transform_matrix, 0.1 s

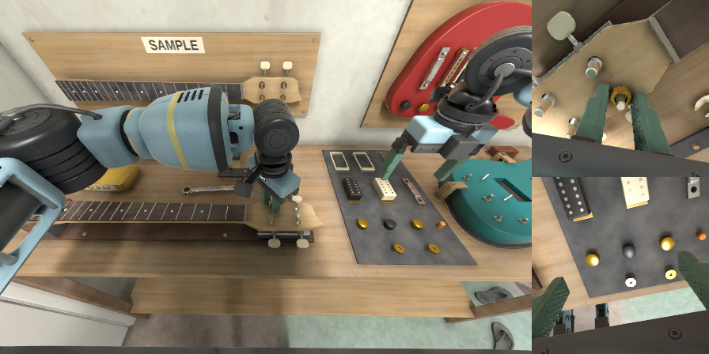R 479 -309 1016, 0 0 -100, -1 -100 0, 110. L 466 -11 926, 1 0 -100, 77 63 1, 24. Base. Camera 200 0 1296, 69 0 -72, 1 -100 0
right matrix: 1.000 -0.006 -0.001 0.479 -0.006 -1.000 -0.001 -0.309 -0.001 0.001 -1.000 1.016; gripper: 0.110
left matrix: -0.635 0.773 0.007 0.466 0.773 0.635 0.002 -0.011 -0.003 0.007 -1.000 0.926; gripper: 0.024
base: 0.000 0.000 0.000

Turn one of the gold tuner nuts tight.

right gripper: 0.109
left matrix: -0.927 0.376 0.005 0.466 0.376 0.926 0.006 -0.011 -0.002 0.007 -1.000 0.926
